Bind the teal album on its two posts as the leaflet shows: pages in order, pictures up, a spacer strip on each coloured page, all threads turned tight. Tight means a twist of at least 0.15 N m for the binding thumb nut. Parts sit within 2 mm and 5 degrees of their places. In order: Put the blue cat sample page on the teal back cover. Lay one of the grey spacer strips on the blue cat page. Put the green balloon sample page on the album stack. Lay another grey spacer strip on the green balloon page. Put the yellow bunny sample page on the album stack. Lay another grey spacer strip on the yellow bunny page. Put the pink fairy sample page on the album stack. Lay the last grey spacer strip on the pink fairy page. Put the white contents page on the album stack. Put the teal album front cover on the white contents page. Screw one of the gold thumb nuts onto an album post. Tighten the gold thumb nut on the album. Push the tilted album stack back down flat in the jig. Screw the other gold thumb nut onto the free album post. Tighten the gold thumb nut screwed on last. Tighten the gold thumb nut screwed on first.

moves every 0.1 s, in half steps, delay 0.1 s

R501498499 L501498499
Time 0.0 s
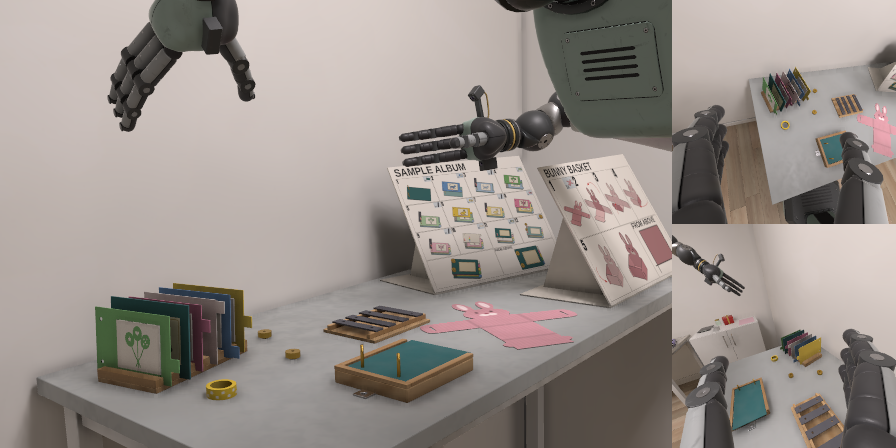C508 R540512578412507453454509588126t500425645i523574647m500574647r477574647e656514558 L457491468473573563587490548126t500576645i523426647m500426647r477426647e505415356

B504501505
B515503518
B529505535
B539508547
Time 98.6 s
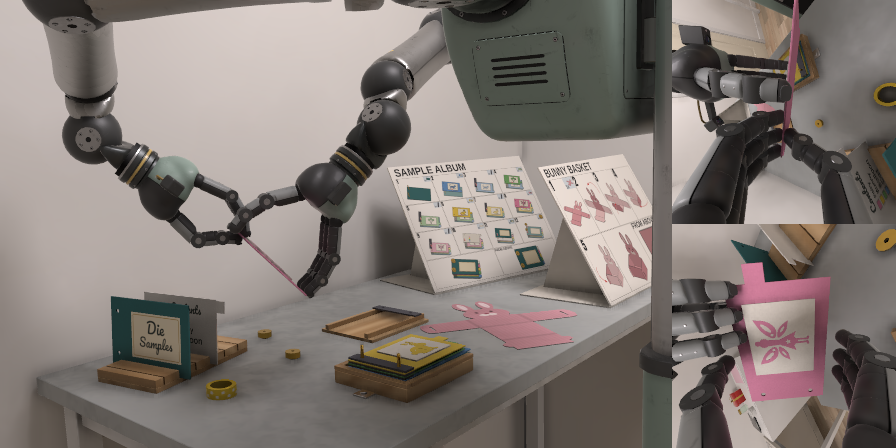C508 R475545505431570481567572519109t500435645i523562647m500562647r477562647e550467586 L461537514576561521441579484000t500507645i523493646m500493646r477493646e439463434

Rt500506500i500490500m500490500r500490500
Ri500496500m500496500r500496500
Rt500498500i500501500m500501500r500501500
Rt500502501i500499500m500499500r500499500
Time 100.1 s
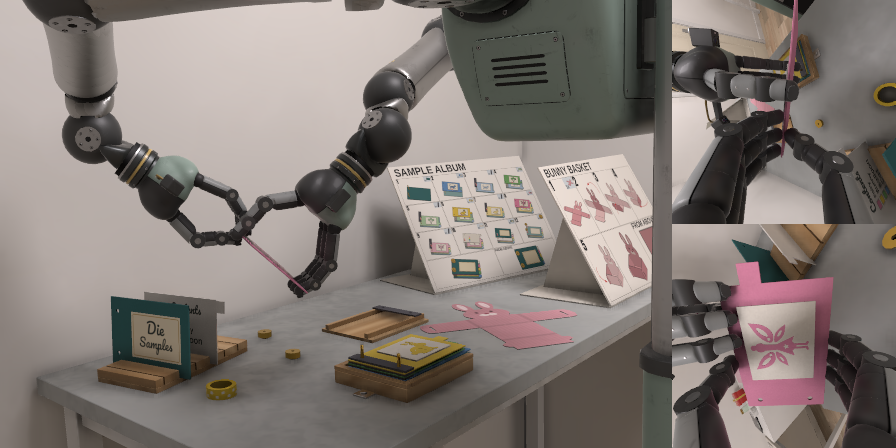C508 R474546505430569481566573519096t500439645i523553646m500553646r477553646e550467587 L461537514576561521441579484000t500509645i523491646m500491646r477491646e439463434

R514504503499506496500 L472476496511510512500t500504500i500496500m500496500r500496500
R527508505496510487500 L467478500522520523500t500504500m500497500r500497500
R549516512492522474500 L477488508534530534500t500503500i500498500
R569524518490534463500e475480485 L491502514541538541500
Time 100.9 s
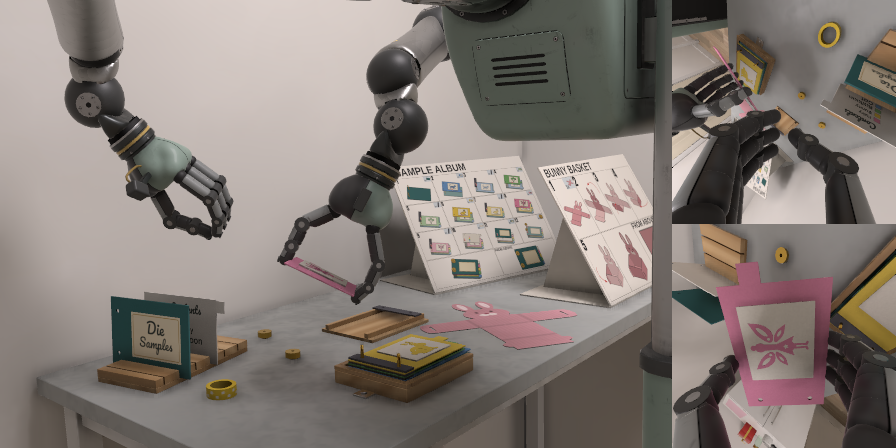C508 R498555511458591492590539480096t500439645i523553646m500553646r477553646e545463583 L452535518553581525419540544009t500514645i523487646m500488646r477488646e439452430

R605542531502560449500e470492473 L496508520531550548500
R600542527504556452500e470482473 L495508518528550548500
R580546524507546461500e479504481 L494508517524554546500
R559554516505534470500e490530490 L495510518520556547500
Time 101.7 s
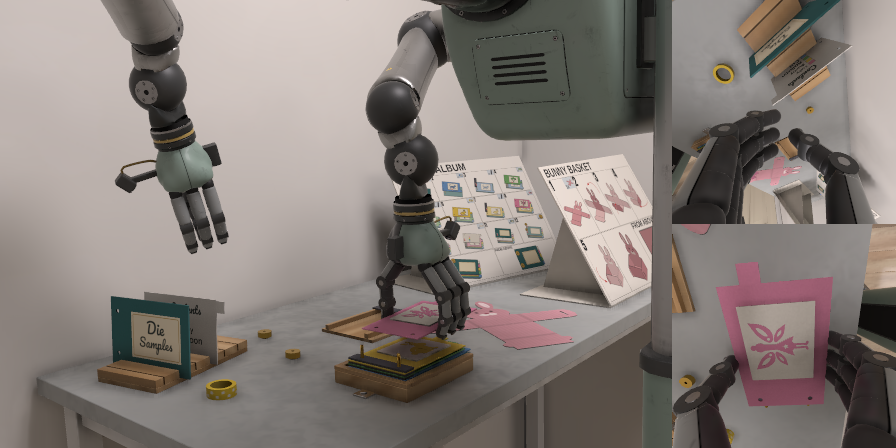C508 R526574519503600505574501433096t500439645i523553646m500553646r477553646e539468578 L448540526513595529474475593009t500515645i523487646m500487646r477488646e441442435

L497510517500556550500e515472549
L497510517496554548500e510496546
L495508515494550544500e507506540
L497508514494544538500
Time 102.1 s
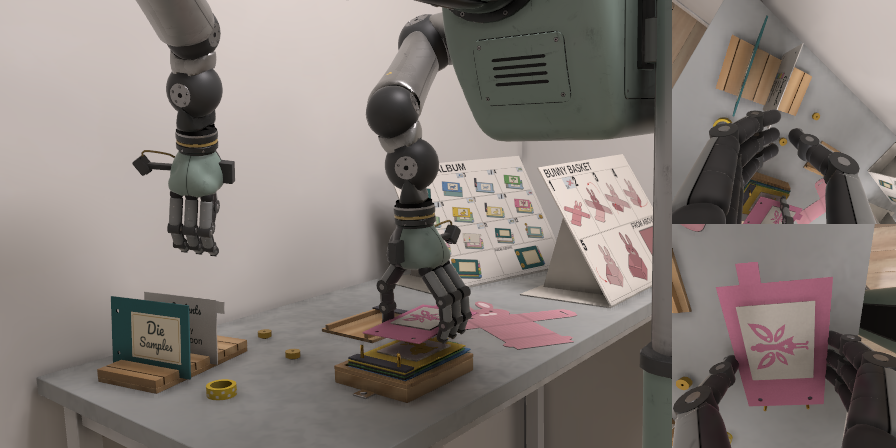C508 R526574519503600505574501433096t500439645i523553646m500553646r477553646e539469577 L446543530488595529532476592009t500515645i523487646m500487646r477488646e444438445

L498504510496530528500
L500502506498518515500e501510513
L501500501498508507500
R501498499501500499500
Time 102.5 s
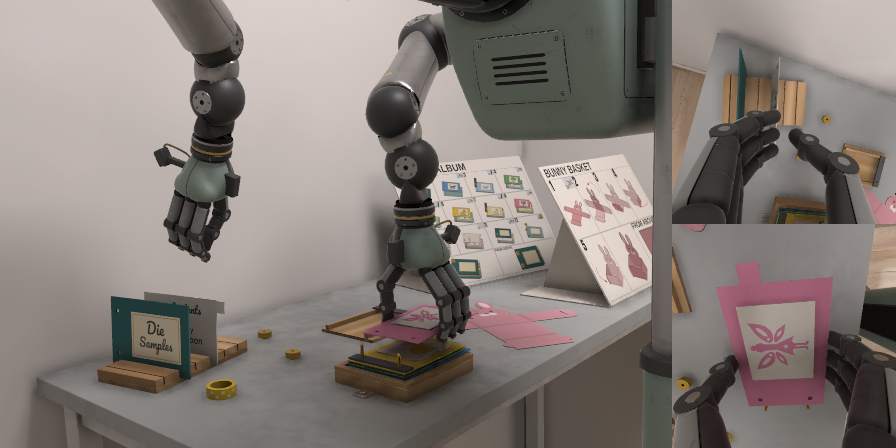C508 R526575519503600505574501433096t500439645i523553646m500553646r477553646e539469577 L445544532478593530553485584009t500515645i523487646m500487646r477488646e445438449

hold
hold
hold
hold
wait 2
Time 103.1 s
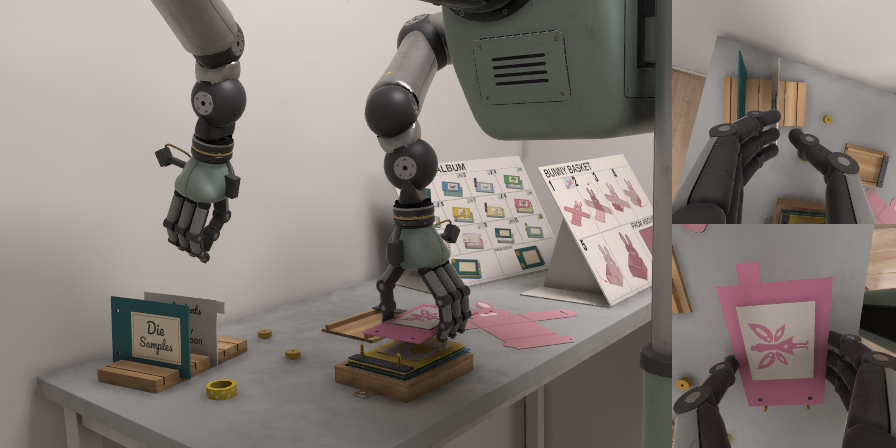C508 R526574519504600506574501433096t500439645i523553646m500553646r477553646e539469577 L445544532477593530553486583009t500515645i523487646m500487646r477488646e445438449

hold
R495500491
R488502481501500501500
R482502475
R480502472501500501500
R485500478501500501500
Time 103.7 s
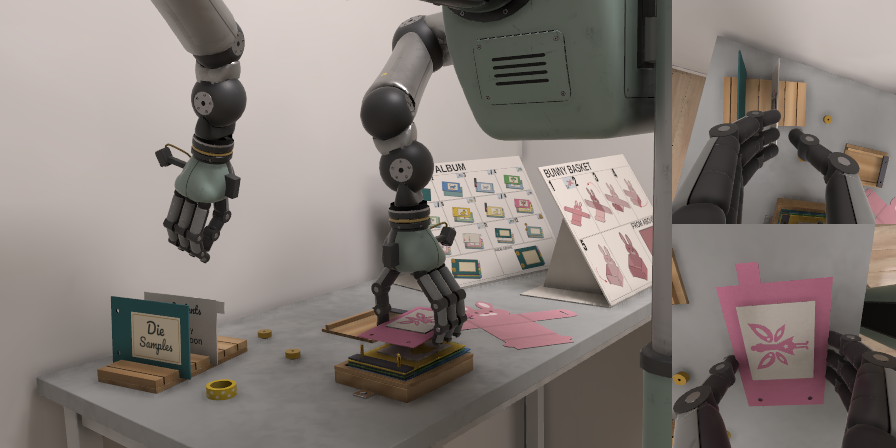C508 R523575515503600506574502433096t500439645i523553646m500553646r477553646e535470572 L445544532477593530553486583009t500515645i523487646m500487646r477488646e445438449

R491500487
R497502494
R501504499
hold
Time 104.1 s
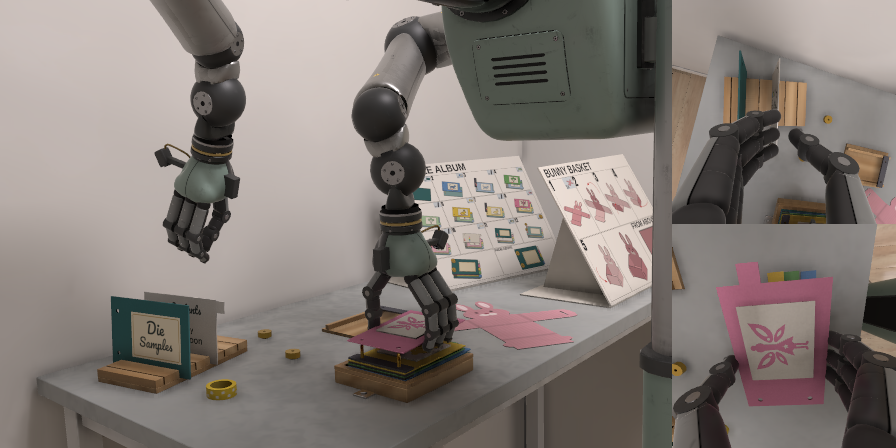C508 R520576513503600507574503433096t500439645i523553646m500553646r477553646e533471570 L445544532477593530553486583009t500515645i523487646m500487646r477488646e445438449

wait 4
R501500499
R501502499
R503502500
R503502500
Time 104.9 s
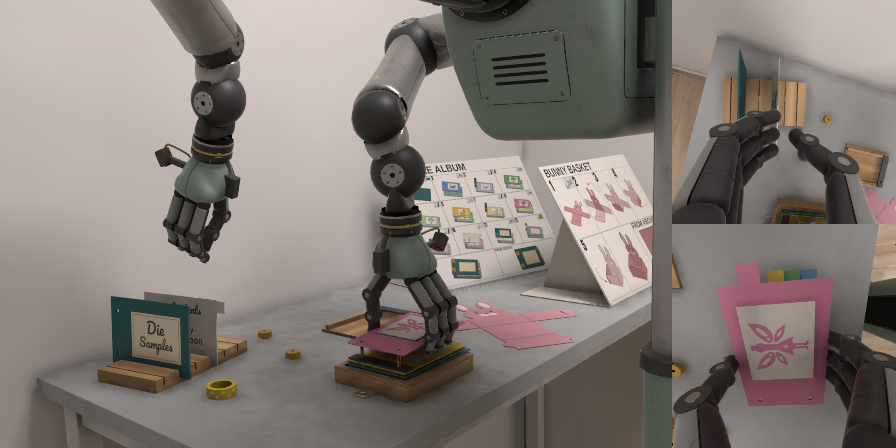C508 R520576513502600507574503433096t500439645i523553646m500553646r477553646e533471570 L445544532477593530553486583009t500515645i523487646m500487646r477488646e445438449

R503504500
R503504500
R503506500
R501506499
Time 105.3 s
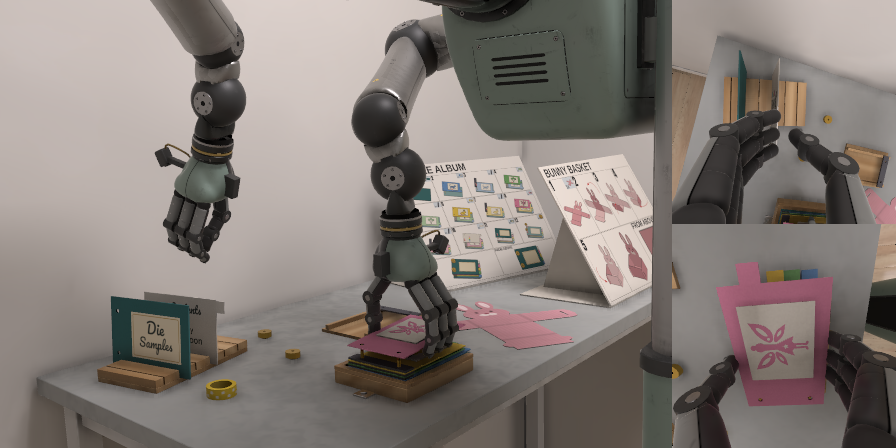C508 R520577513503600507574503433096t500439645i523553646m500553646r477553646e533472570 L445544532477593530553486583009t500515645i523487646m500487646r477488646e445438449

R501508499
R503512500
hold
hold
